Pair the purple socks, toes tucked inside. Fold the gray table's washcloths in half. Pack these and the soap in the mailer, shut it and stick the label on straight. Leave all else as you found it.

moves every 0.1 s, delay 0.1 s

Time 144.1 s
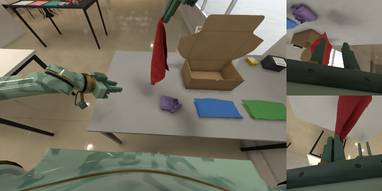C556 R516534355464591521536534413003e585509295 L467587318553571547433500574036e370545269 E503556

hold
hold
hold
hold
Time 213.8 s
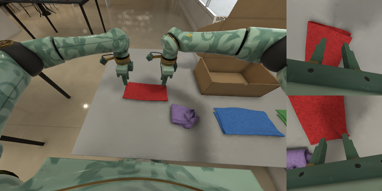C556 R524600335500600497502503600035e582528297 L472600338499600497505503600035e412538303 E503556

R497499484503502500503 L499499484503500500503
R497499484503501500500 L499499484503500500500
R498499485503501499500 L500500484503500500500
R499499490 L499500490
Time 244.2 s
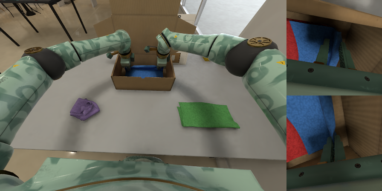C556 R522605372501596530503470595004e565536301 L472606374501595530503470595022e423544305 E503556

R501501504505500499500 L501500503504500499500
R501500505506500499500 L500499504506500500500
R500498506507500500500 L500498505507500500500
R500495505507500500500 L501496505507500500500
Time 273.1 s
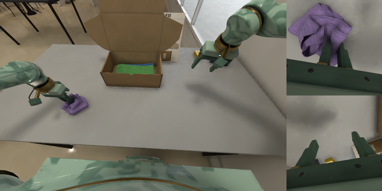C556 R567576337501596526402495521075e616512271 L396613312514599499402514513014e361538249 E503556

L503502499
hold
L503503499
L503503499500501500496
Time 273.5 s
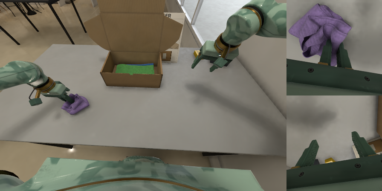C556 R567576337501596526402495521075e616512271 L396613312514599499402514512012e361538249 E503556

hold
L501502500
hold
L501503499
L501503499500500500504
hold
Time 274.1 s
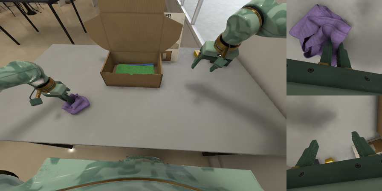C556 R567576337501596526402495521075e616512271 L397613312514599499402514513011e361538249 E503556

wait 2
L502495499
L504490499499500501500
R500499500 L505487499
L507482500499500500500
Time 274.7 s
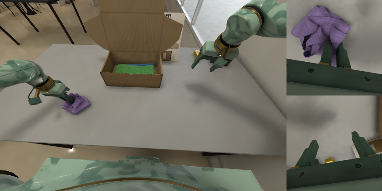C556 R567576337501596526402495521075e616512270 L398611311513599499402513513011e361537249 E503556

L508479499
L508477499
L509476500
L511476501
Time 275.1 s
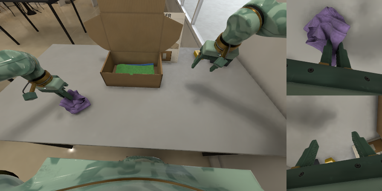C556 R567576337501596526402495521075e616511270 L401602311513599498402514513010e361536249 E503556

L511476502
L511477502500499500500
L510478504
L509478505500499500500
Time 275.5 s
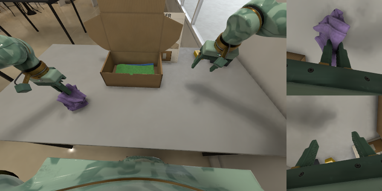C556 R567576337501596526402495521075e616511270 L406592312513599498402513512010e362534251 E503556

L509480506500498500500
L508482507500498500500
L507485507500498500500
L505488506
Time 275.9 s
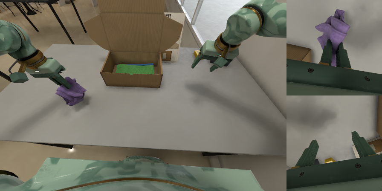C556 R567576337501596526402495521075e616511270 L410583315513599499401513509010e363533255 E503556

L503492503
L501497501
hold
hold
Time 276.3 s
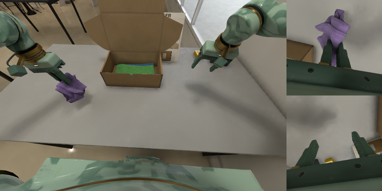C556 R567576337501596526402495521075e616511270 L411579317513599499401513508010e364532258 E503556

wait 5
L500498500
L503492502500499500500
L506484505
L508480508501499500500
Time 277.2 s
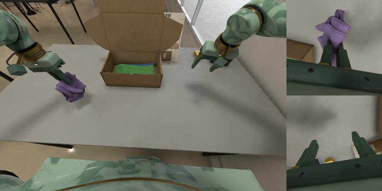C556 R567576337501596526402495521075e616511270 L412578317513599499401513508010e364531259 E503556

L509479508
L510479509500499499500
L512480510500499499500
L514481511501499500500
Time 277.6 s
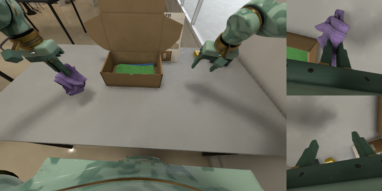C556 R567576337501596526402495521075e616511270 L415569321514599500401514506010e367528264 E503556

L515483512501499500500
L517486514501499500500
L519489515e514490519
L522490516501499501500e516490520
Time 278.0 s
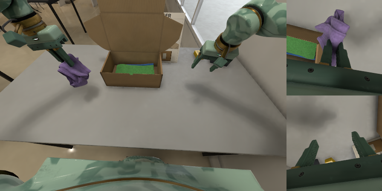C556 R567576337501596526402495521075e616511271 L422562327514599501401514505010e372525271 E503556

L524489518502500501500e518489520
L527490519e521491522
L529492519502500500500
L530494520502500501500
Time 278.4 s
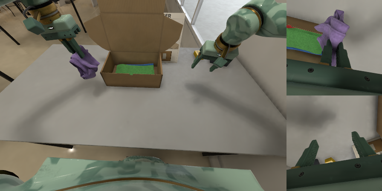C556 R567576337501596526402495521075e616512271 L433558336513599502401513505010e380520281 E503556

L531495520502500501500
L531497520
L531498520502500501500
L532500521503500501500
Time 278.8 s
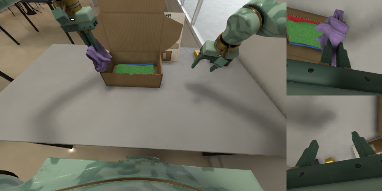C556 R567576337501596526402495521075e616511270 L446555345511599504401511505010e392517291 E503556

L533501522
L533502522503499501500
L533502521
L531502520503500501500
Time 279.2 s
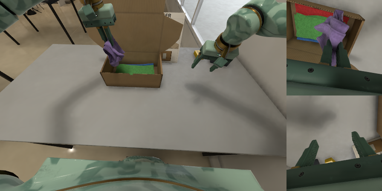C556 R567576337501596526402495521075e616511270 L460556355509599507401509505010e408516299 E503556

L528504518
L526509516502500500500
L523515515502500500500
L520524513
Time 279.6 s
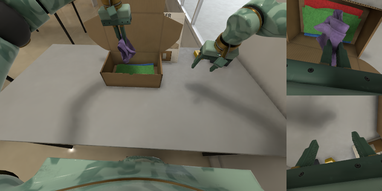C556 R567576337501596526402495521075e616511270 L473558363508599509400507505010e423518304 E503556

L516532510
L509535507
L503535505
L500534503
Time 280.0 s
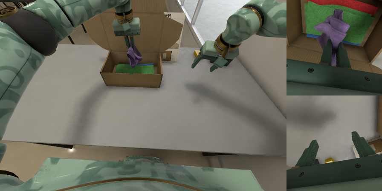C556 R567576337501596526402495521075e615511270 L480571368508599510400507505010e432525306 E503556

L498531501
L491528500500500499500
L483524500500500497500
L479521501500500496500
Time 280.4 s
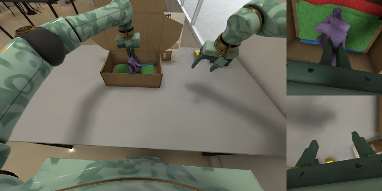C556 R567576337501596526402495521075e615511270 L479585369508599510400508505010e430533306 E503556

L479519501499500496500
L481517500498501496500
L483516500498501497500
L484516500498500497500
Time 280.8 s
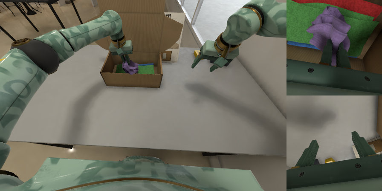C556 R567576337501596526402495521075e616511270 L470594369514599508401514506010e422539305 E503556

L485516500499500497500
L487515501500500497500
L489513500500500498500
L493507500500500499500
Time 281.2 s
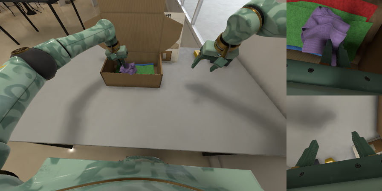C556 R567576337501596526402495521075e616511270 L464601369519598506402518506010e417544304 E503556

hold
hold
hold
hold
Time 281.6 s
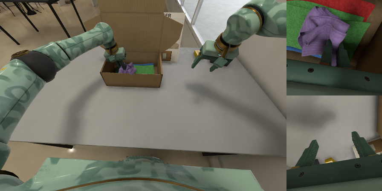C556 R567576337501596526402495521075e616511270 L462603370520598506402519506010e416545303 E503556

L499501499500500502510
L497502499500500504523
L494501500500500505500
L492500500500500505512
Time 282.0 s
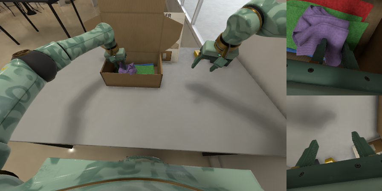C556 R567576337501596526402495521075e616511270 L461604370516599506401515506033e417545303 E503556

L491499500
L493499500500499502500
L495499499500499503500
L497497499500500503500
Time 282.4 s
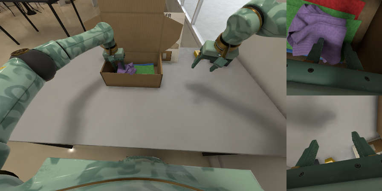C556 R567576337501596526402495521075e616511270 L458604370511599506401511505045e417544303 E503556

L496492500501500502500
L496487500501500502503
L496482499500500503500
L498478499
